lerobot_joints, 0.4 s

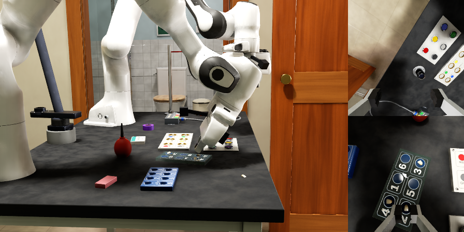R joints 14 42 12 102 -2 69 13, 530 -117 37, -53 -14 -84, -25 97 0, 12. L joints -32 23 47 120 -16 44 -202, 625 215 188, 0 -10 -100, -72 -69 7, 80. Camera 797 -1232 334, -29 94 -18, 96 29 -2
{"right_j1.pos": 14.2, "right_j2.pos": 42.1, "right_j3.pos": 12.4, "right_j4.pos": 102.0, "right_j5.pos": -2.4, "right_j6.pos": 69.3, "right_j7.pos": 12.7, "right_grip.pos": 16, "left_j1.pos": -31.8, "left_j2.pos": 23.1, "left_j3.pos": 46.5, "left_j4.pos": 120.0, "left_j5.pos": -16.0, "left_j6.pos": 43.5, "left_j7.pos": -202.0, "left_grip.pos": 100}

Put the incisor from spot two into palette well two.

{"right_j1.pos": 14.3, "right_j2.pos": 43.5, "right_j3.pos": 12.1, "right_j4.pos": 101.6, "right_j5.pos": -2.4, "right_j6.pos": 68.0, "right_j7.pos": 12.8, "right_grip.pos": 16, "left_j1.pos": -31.8, "left_j2.pos": 23.1, "left_j3.pos": 46.5, "left_j4.pos": 120.0, "left_j5.pos": -16.0, "left_j6.pos": 43.5, "left_j7.pos": -202.0, "left_grip.pos": 100}
